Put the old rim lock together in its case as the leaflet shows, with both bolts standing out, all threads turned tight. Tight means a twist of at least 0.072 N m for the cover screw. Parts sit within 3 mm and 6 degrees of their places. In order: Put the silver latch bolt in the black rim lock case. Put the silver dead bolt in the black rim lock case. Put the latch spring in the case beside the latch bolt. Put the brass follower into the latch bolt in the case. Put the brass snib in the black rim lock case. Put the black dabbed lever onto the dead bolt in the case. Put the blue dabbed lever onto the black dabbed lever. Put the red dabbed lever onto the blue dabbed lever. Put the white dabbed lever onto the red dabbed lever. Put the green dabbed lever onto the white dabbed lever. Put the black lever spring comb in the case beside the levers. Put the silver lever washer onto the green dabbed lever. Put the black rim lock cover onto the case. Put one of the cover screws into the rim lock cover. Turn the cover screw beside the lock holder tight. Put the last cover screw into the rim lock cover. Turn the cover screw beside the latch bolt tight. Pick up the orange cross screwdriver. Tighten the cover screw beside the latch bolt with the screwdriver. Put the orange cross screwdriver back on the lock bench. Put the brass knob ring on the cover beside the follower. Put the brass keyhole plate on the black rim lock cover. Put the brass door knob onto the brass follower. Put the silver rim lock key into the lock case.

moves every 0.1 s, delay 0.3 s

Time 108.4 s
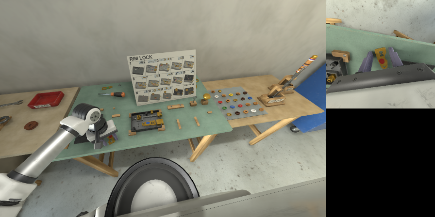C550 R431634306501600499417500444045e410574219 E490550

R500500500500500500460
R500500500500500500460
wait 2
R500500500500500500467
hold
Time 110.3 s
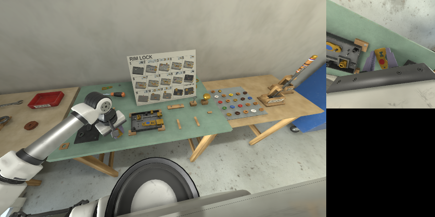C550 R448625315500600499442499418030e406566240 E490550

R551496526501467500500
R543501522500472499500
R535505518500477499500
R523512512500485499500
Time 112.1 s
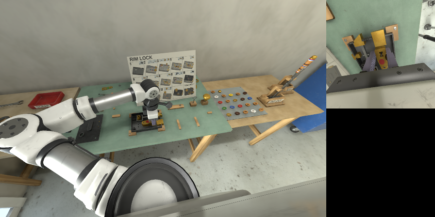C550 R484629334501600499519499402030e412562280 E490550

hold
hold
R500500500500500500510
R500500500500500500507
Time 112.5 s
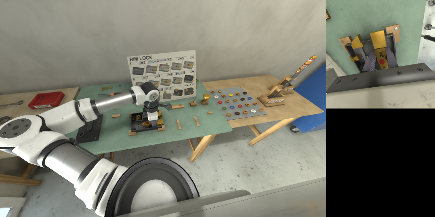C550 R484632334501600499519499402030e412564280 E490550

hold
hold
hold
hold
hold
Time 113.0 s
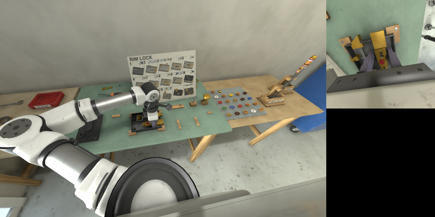C550 R484632334501600499519499402040e412564280 E490550

hold
R500490500
R499480500
R493470501
R484469503500500500508
R465475507e492496475
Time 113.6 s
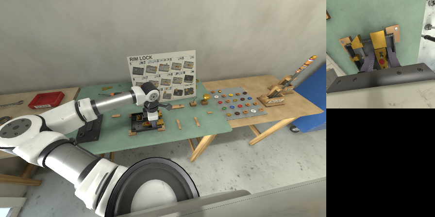C550 R484630334501600499519499402037e412562280 E490550

R448485510
R437493512
R436497513
R436499512
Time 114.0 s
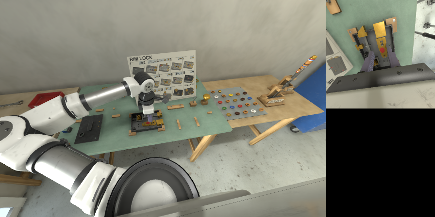C550 R475619336501600499519499402038e409559271 E490550

R436499512
R436498513500501500500
R436498513
R436499513
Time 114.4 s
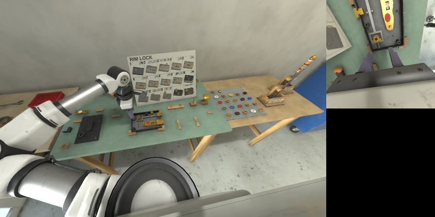C550 R449618341501600499519499402045e407561260 E490550

R436500513
R436499513
R436499513
R437500513
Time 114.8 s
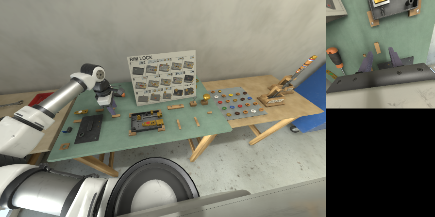C550 R423617345502600499518499402045e406563257 E490550

R439502513
R444504512
R452507511
R460511509
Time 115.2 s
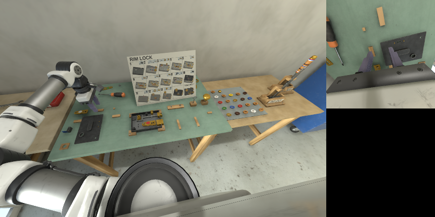C550 R397617350502600499518499402045e407564262 E490550

R468515508
R479519506
R490518504
R497511502501500500500
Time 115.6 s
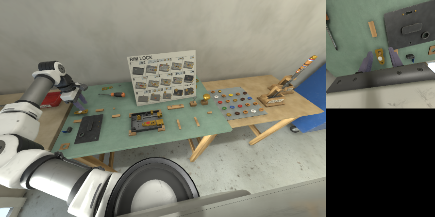C550 R377621354502600499518499402045e408566270 E490550

R500504501
hold
hold
hold
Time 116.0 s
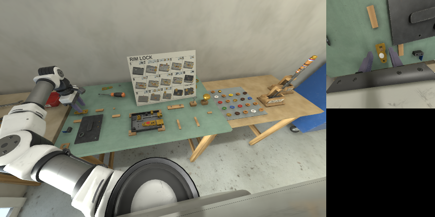C550 R374626355502600500518499402045e409569272 E490550

R501507500500500501500
R502514500
R502517500500500501500
R501513500
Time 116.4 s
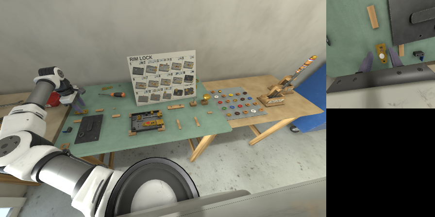C550 R375628355501600500518499402045e409569271 E490550

R500509500
R500507500
R500505500
R500502500
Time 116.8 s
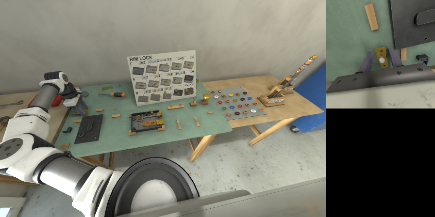C550 R375633355500600500518500402045e408572271 E490550

hold
R500499500500500500460
R500500500500500500460
R500500500500500500460
hold
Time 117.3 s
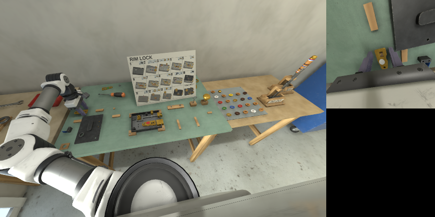C550 R375634355500600500518500402045e408572271 E490550

R500500500500500500460
hold
hold
hold
hold
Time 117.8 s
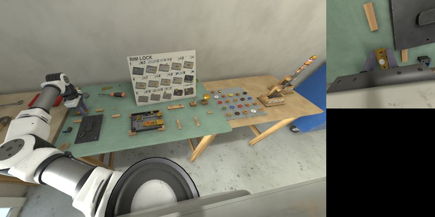C550 R375634355500600500518500402030e408572271 E490550

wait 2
R500489500
R503478499
R521472496
R542476491
R558483489
R565489487
R568494487e497497481
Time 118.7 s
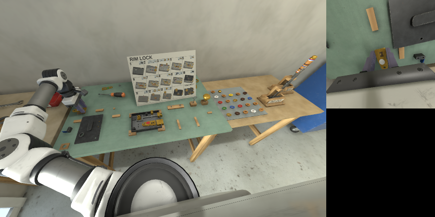C550 R380626354500600500518500402030e408567266 E490550

R568496486e498499486
R568496486
R569496486
R569496486
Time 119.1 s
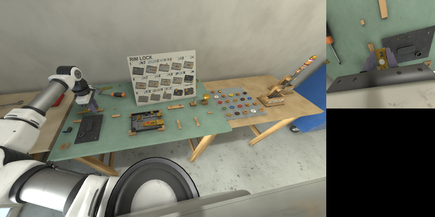C550 R409622348500600500518500402030e406565258 E490550

R569496486
R569496487
R569497487
R569498487
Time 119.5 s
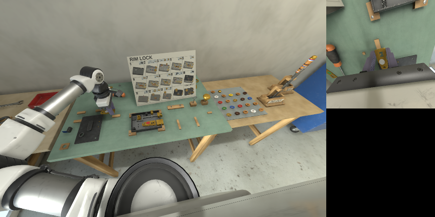C550 R433620344500600500518500402030e406563258 E490550

R567499487
R561501488e508497531
R553504490e509500531
R543510492
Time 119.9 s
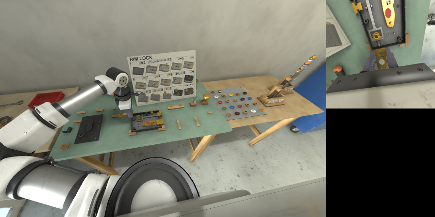C550 R463619338500600500518500402030e408560266 E490550

R535516493
R522519496
R510520498
R502513500
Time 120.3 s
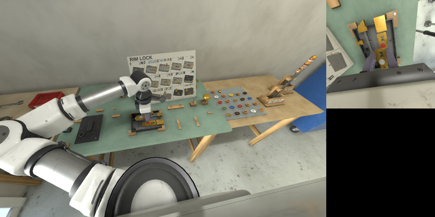C550 R482622334500600500518500402030e412560277 E490550

hold
hold
hold
R500502500499500500500
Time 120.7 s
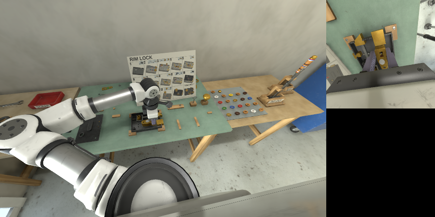C550 R484627334500600500518500402030e412563280 E490550

R500505500
R500506500
R500505500
R500506500
R500507500
